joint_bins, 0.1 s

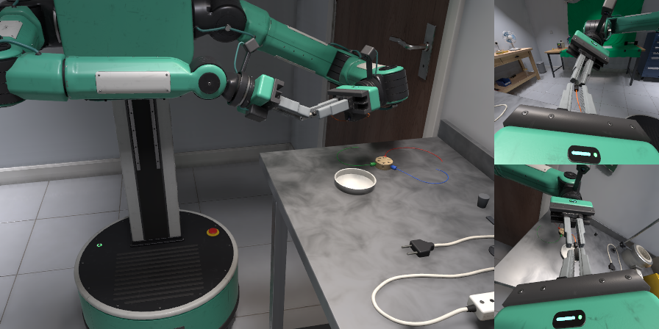R joints 90 -2 -93 88 -93 21 -36, 497 347 992, 2 91 -41, 78 25 58, 10. L joints -13 63 21 109 144 -63 92, 488 387 987, 36 -93 -9, -91 -32 -26, 17. Torso joints 544. Camera 1351 75 1369, -86 16 -49, 19 98 0

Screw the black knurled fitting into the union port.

128 128 128 128 128 128 128 1 129 127 128 128 127 128 173 38 128
